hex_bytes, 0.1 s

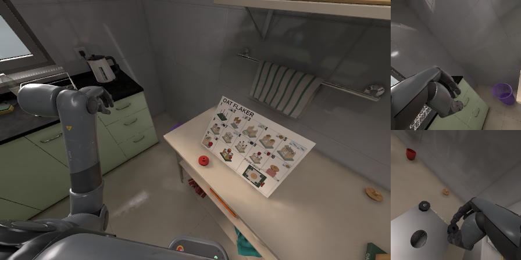R 685 478 -79, 1 100 0, 63 -1 78, 10, tips 16 26 123, 25 61 125, 6 45 63, -14 43 56. L -345 331 431, -5 94 34, 9 34 -94, 14, tips 16 -31 123, 25 -62 124, 6 -62 124, -13 -40 66. Base. Camera 648, 0 73 68, 100 0 0

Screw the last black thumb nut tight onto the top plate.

7F4803801800800800FFF800800800800800800800800800800800800800800800800800800D9C800800800800800800800800800800800800800800800
